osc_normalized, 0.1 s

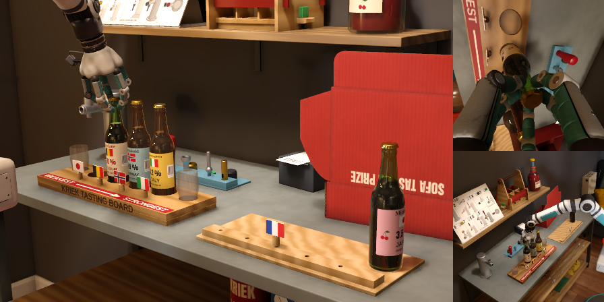R 729 187 227, 30 -6 -95, 51 -83 21, 22, tips 0 -19 146, 18 -6 147, 11 16 146, -11 15 146, -18 -7 147. Camera -522 -933 510, 82 52 -24, 53 -85 -2

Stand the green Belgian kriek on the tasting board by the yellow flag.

[-0.002, 0.000, -0.006, 0.000, 0.000, 0.000, 0.91, 0.000, -0.043, 0.024, 0.057, -0.022, 0.032, 0.025, 0.046, 0.027, -0.033, 0.043, 0.032, -0.055, -0.013, 0.031]
